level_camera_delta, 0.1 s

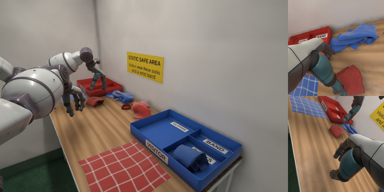R -367 376 756, 0 100 1, 17 -1 99, 42, tips 21 26 153, 30 89 155, 6 89 155. L -336 365 1105, -10 97 -23, -39 -25 -88, 119, tips 21 13 152, 30 -129 154, 6 -130 155. Base. Camera 477, 0 36 93, 100 -1 0

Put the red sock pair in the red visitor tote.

R500500500500500500501t500500500i500501500m500499500 L496498493509501497499t500500500i500499500m500499500 B500500500
